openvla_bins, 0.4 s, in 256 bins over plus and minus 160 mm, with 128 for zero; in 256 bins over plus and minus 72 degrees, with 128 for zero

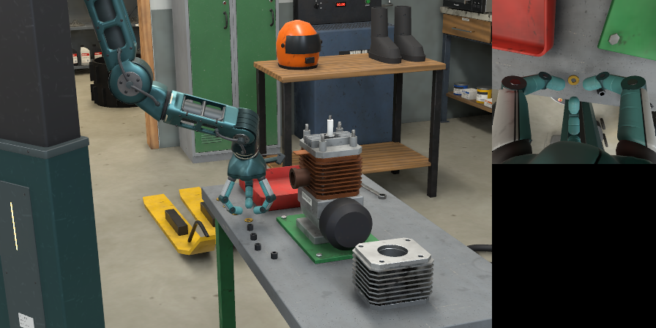R 6 116 1785, 3 95 30, -6 30 -95, 32, tips 0 -24 136, 21 12 136, -21 12 137. Base. Camera 664, -3 -95 -30

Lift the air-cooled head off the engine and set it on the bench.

127 96 117 128 128 128 54 128 128 128 128 128 128 128 128 128 128 128 128
